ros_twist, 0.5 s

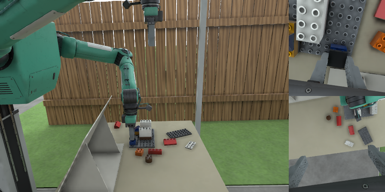R 578 7 504, 0 0 -100, 0 100 0, 110. L 475 97 51, 0 0 -100, -3 -100 0, 31. Base. Camera 548 -773 521, -1 96 -29, 100 -1 -4

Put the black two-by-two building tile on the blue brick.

right_twist: {linear: {x: 0.000, y: 0.000, z: 0.000}, angular: {x: 0.00, y: 0.00, z: 0.00}}
right_gripper: {position: 0.110}
left_twist: {linear: {x: -0.002, y: 0.000, z: -0.016}, angular: {x: 0.00, y: 0.00, z: -0.02}}
left_gripper: {position: 0.021}
cmd_vel: {linear: {x: 0.000, y: 0.000}, angular: {z: 0.000}}
